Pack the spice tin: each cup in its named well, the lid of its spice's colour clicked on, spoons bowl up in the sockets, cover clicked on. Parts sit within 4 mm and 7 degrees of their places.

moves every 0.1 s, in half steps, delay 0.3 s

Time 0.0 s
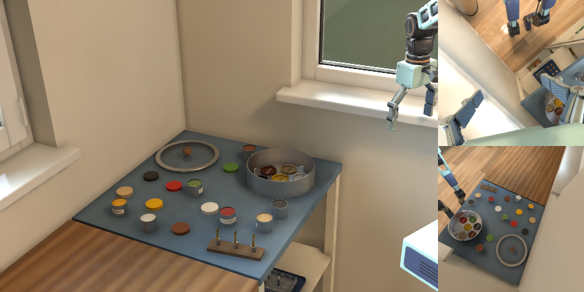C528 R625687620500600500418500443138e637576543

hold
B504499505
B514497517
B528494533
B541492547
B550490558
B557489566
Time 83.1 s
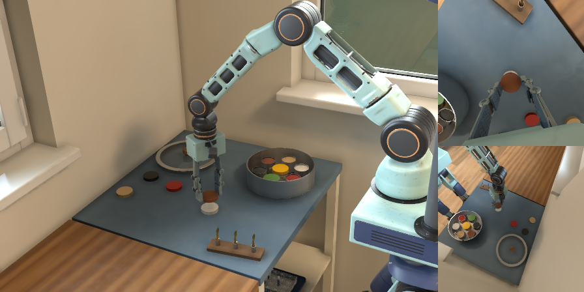C528 R485729613499600499414498449050e546599587

R572472578
R570472576
R570472576500498498500
R570474578
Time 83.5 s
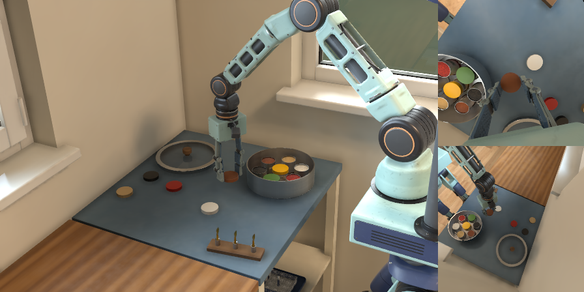C528 R501723630499600500415499448050e556595593

R572476580
R570494576
R566512572502498500500
R545538549
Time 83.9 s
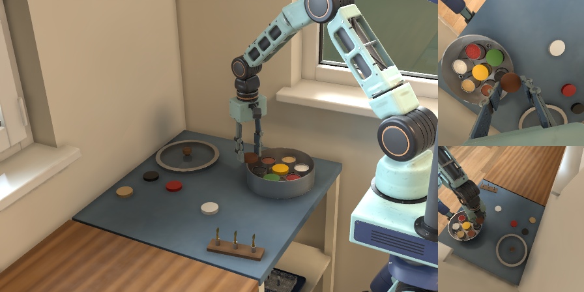C528 R516717647500600500415499447050e565593598

R521552525
R506548508
R502530500
R500514498
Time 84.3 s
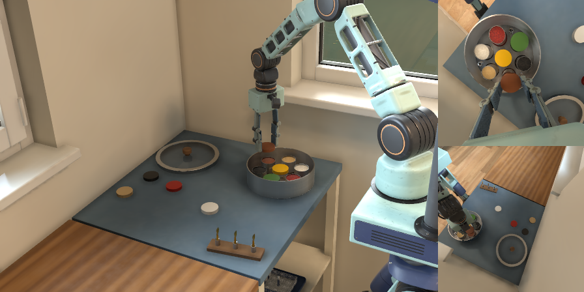C528 R527722660499600500416499446050e568598606

hold
hold
hold
hold
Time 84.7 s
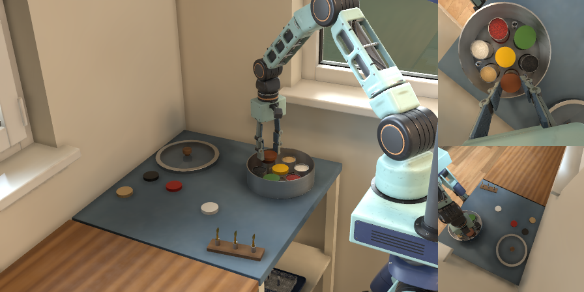C528 R528728661500600501416500446050e567599607

hold
R498508502
R496516502498500498500
R496518502
R498516500
R500512500
R500508500500500502510
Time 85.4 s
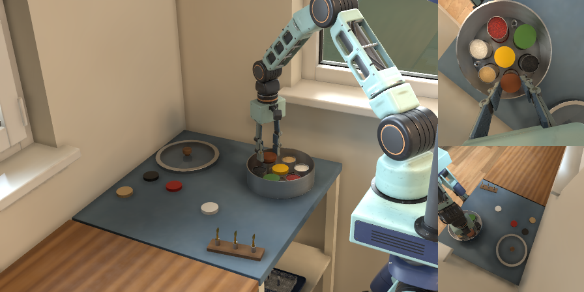C528 R527730661500600500416500446050e565602609

R500504500500500500507
hold
hold
R500498500
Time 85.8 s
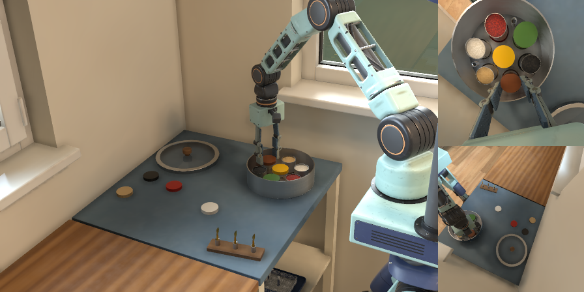C528 R527732661500600500416500446053e565603609

R500486500
R500476500500500500477
R500480500
hold
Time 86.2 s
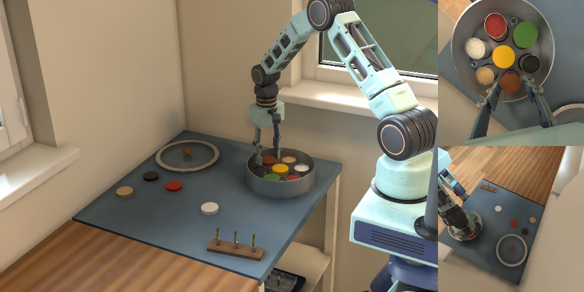C528 R527731661501600500416501446057e565602609

hold
R500502500
R502508498
R504518496
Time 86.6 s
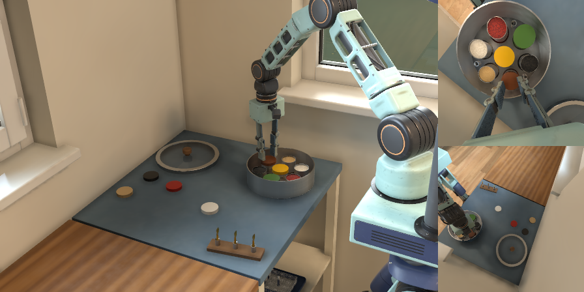C528 R527729661501600500416500446034e566601608

R504528494
R502530494
R502532494
hold
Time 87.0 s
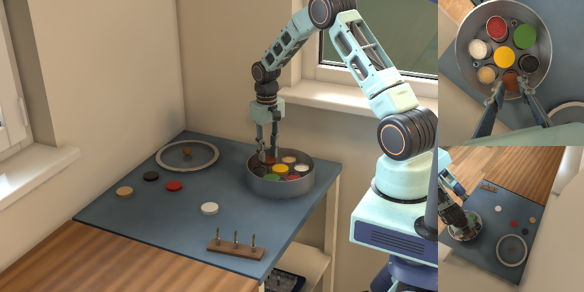C528 R528731661500600500416500446034e565601608

hold
R502504496498500500507
R498478496498498500500
R482464482498490500500
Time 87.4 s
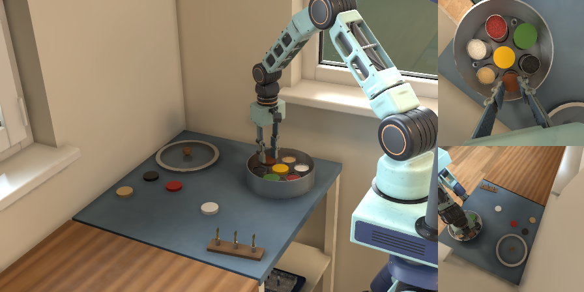C528 R528731661500600501416501446035e565601608

R465464465500480500500
R451480447500472500500
R442488436500466500526e487486478
R438492432500466500500
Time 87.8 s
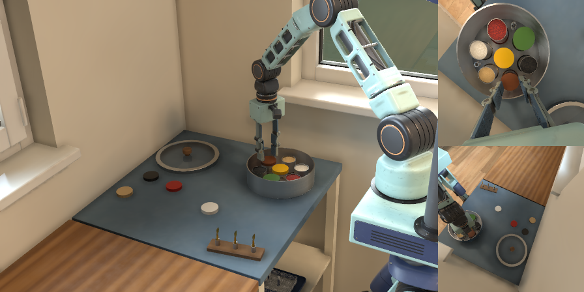C528 R525726658500600500419500442042e566598605

R438496434500466500500
R438498432498466500500
R438496430498466500500
R438496432500466502500
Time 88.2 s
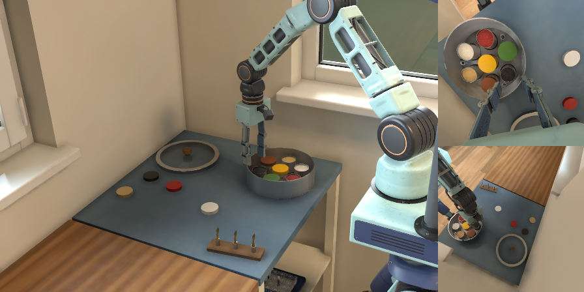C528 R511723642500600500438500422068e562596600

R438496432500466502500
R438496430500466502500
R438500432500466500500
R440510434500466500500
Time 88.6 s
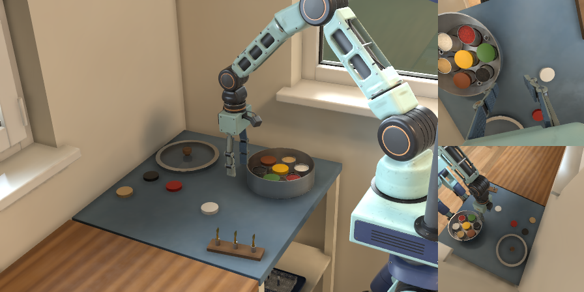C528 R499723629500600500457500410068e557596595

R444522438498466502500
R463536459500472502500
R479544475500478502500
R490538490500488500500
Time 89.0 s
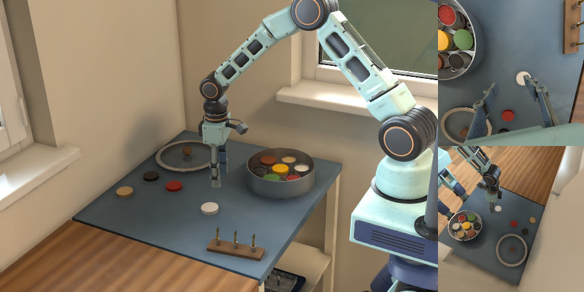C528 R485725613499600500485500401068e550599591

R498526498500494500500
hold
hold
R500500500
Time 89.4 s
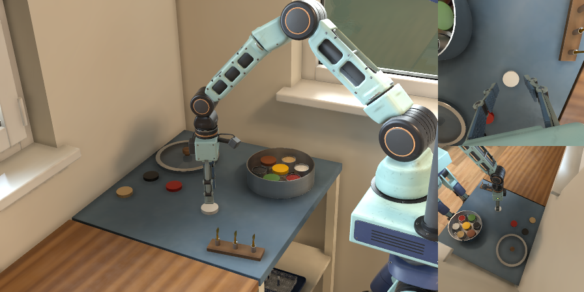C528 R482732609500600500496500400068e545603592

hold
hold
hold
R498524502
R498544502
